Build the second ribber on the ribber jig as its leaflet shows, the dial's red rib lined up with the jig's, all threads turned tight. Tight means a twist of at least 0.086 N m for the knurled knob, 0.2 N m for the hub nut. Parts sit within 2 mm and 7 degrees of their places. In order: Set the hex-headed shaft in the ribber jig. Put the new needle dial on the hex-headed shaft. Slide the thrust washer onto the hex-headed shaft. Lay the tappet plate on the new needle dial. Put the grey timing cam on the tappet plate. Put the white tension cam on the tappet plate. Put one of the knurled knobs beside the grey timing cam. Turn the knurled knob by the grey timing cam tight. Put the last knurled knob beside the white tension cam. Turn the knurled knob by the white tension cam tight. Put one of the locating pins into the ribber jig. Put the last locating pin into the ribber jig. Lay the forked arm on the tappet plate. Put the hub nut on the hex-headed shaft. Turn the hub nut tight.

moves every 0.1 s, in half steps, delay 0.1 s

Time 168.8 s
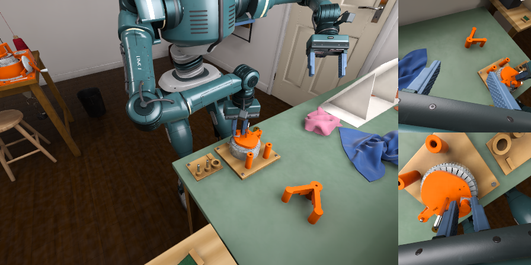C541 R531620383499600499400499493021e463572353 L601573398489564424401500514079e618530514

hold
R500478500 L480508493500504500500
R500454500 L456518484502508499493
R500434500e516458475 L432530474503512498500
R497426495497494499510e516434463 L412536467503514498489
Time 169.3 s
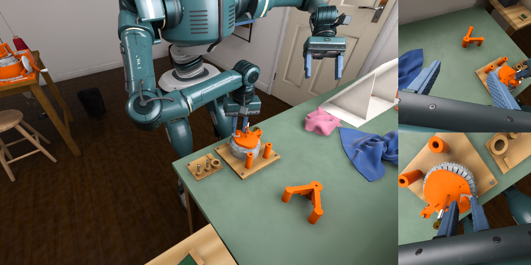C541 R531617383499600499400499494021e464571352 L598574397488565425401500516079e619538511

R478430466485476497500e493414456 L401540465503516498500
R459438436471458494519e458408455 L396542463503518498494
R449444416464446489500e424420465 L396542463503518498500
R448446410461442483514e393434478 L398542464503518498494
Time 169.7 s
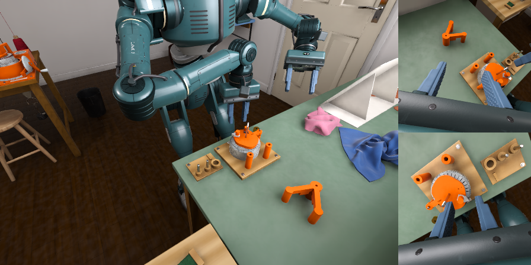C541 R527600376503599488403500477040e462554343 L576584389479567429404500528059e616564495

R448446410460440479500 L397542465503518498500
R449446412463438475514 L397542465503518498494
R452448417467440471500 L401542465503516498500
R454446420472440468513 L401542465503516498494
